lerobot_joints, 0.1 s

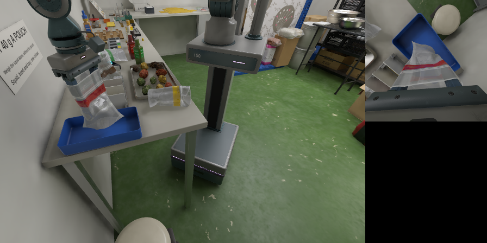R joints -2 59 -40 68 37 65 43, 672 -206 980, -1 -1 -100, 99 14 -1, 65. Torso joints 602. Base. Camera 938 210 1236, -68 -31 -66, -42 91 0
{"j1.pos": -1.7, "j2.pos": 59.2, "j3.pos": -39.9, "j4.pos": 67.7, "j5.pos": 36.8, "j6.pos": 65.4, "j7.pos": 43.2, "grip.pos": 59, "t1.pos": 601.7, "forward.pos": 0.0, "left.pos": 0.0, "turn_left.pos": 0.0}

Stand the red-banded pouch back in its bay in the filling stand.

{"j1.pos": -1.0, "j2.pos": 61.5, "j3.pos": -38.4, "j4.pos": 68.3, "j5.pos": 37.9, "j6.pos": 62.4, "j7.pos": 42.4, "grip.pos": 65, "t1.pos": 601.7, "forward.pos": 0.0, "left.pos": 0.0, "turn_left.pos": 0.0}
